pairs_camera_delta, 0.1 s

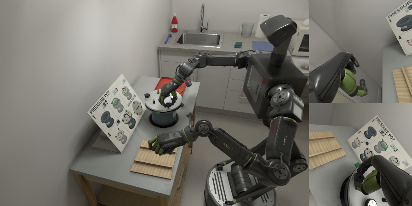R 80 6 1212, 6 81 58, -98 16 -12, 29, tips 15 24 124, 23 67 125, 6 69 125, -10 43 56, -22 42 51. L 15 208 889, -40 77 50, 91 27 31, 24, tips 17 -20 106, 17 -74 108, 6 -44 74, -10 -40 66, -22 -39 59. Base. Camera 910, -5 -81 -59

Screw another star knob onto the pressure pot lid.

R: position x=-1 y=+2 z=+1 rotation rx=+0.0 ry=+0.0 rz=+0.1 grip=-15 thumb thumb_x=+1 thumb_y=+17 thumb_z=-4 index index_x=-1 index_y=-6 index_z=-1 middle middle_x=+0 middle_y=-7 middle_z=-2 ring ring_x=+0 ring_y=+0 ring_z=+0 little little_x=+1 little_y=-1 little_z=+1 | L: position x=+0 y=+0 z=+0 grip=+1 thumb thumb_x=-1 thumb_y=+1 thumb_z=+0 index index_x=+0 index_y=+0 index_z=+0 middle middle_x=+0 middle_y=+0 middle_z=+0 ring ring_x=+0 ring_y=+0 ring_z=+0 little little_x=+0 little_y=+0 little_z=+0 | base forward=+0 left=+0 turn_left=+0.0
